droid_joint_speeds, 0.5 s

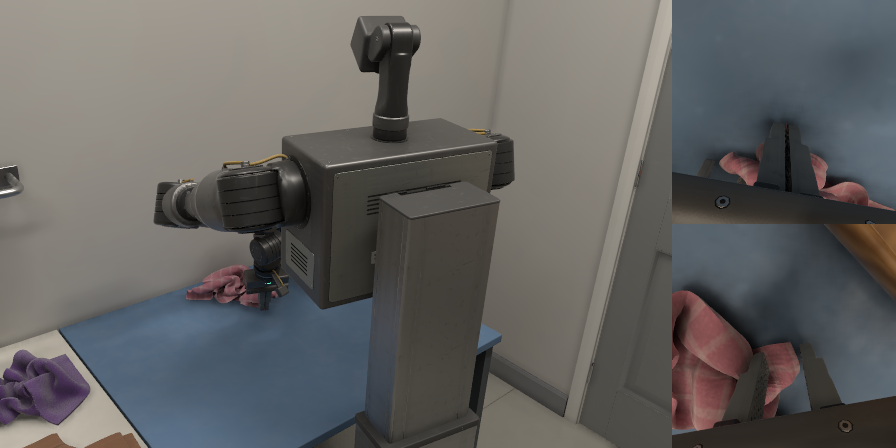R joints 75 -15 -127 36 -57 19 -4, 573 0 821, -4 3 -100, -42 -91 -1, 30. L joints 69 9 -106 86 -62 -34 155, 507 59 818, 27 -4 -96, 15 99 0, 2. Torso joints 839. Base. Camera -904 636 1755, 79 -44 -41, -47 -88 4

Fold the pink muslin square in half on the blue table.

[-0.03, -0.02, -0.03, -0.06, 0.02, 0.02, -0.01, 0.72, 0.00, 0.00, 0.00, 0.00, 0.00, 0.00, 0.00, 1.00, 0.000, 0.000, 0.000, 0.000]
